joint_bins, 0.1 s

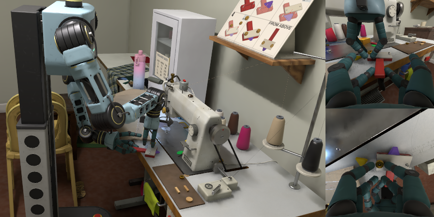R joints 21 12 -54 89 26 -94 156, 365 -31 32, -5 1 -100, -23 -97 0, 20, tips 18 -18 131, 19 18 131, -19 10 131, -19 -11 131. L joints -13 6 -64 65 -121 -58 -140, 302 -43 25, 95 -30 -8, -30 -96 0, 112, tips 19 70 129, 19 -59 132, -19 -18 131, -19 18 131. Torso joints 788. Base. Camera 178 -1288 738, 17 90 -39, 99 -15 8

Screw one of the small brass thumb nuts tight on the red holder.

128 128 128 128 128 128 128 59 128 130 128 128 127 128 128 128 128 128 128 128 128 128 128 128 128 128 128 255 128 128 128 128 128 128 128 128 128 128 128 128 128 128 128 128
